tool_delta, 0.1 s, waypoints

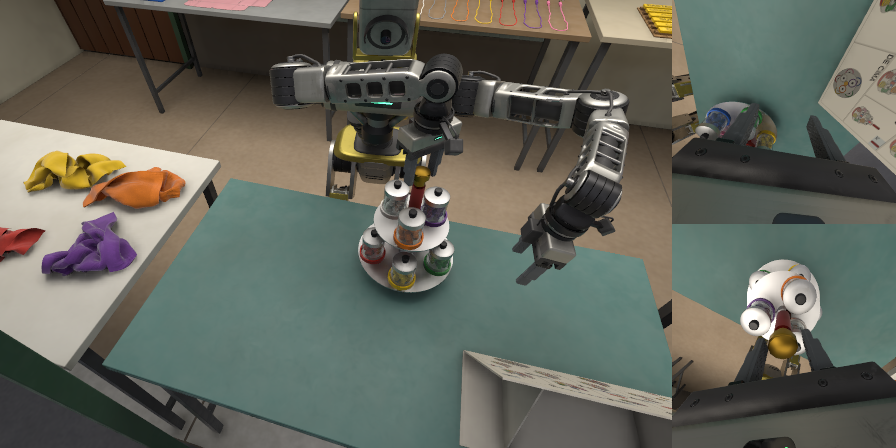R 166 520 577, 0 100 1, -88 0 -48, 48. L 365 630 429, -17 99 4, -21 1 -98, 68. Base. Camera 832, -1 76 65, 100 2 0

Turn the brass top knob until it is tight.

R500500499500500497479 L500500499 B500500500
